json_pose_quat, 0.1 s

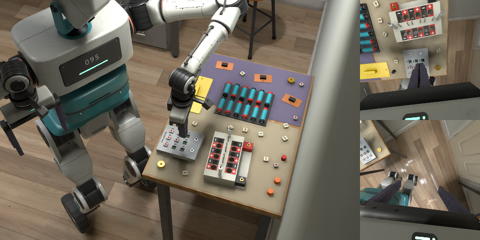R 259 -240 293, 0 0 -100, 0 -100 0, 128. L 378 167 108, 0 1 -100, 60 -80 -1, 3. Base. Camera 1114 -363 1384, -49 35 -80, 59 80 -2
{"right": {"position": [0.259, -0.240, 0.293], "rotation": [0.000, 1.000, 0.000, 0.000], "gripper": 0.128}, "left": {"position": [0.378, 0.167, 0.108], "rotation": [0.004, -0.948, -0.318, 0.000], "gripper": 0.003}, "base": [0.000, 0.000, 0.000]}

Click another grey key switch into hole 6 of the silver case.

{"left": {"position": [0.363, 0.144, 0.092], "rotation": [0.000, -0.953, -0.302, 0.000], "gripper": 0.000}}
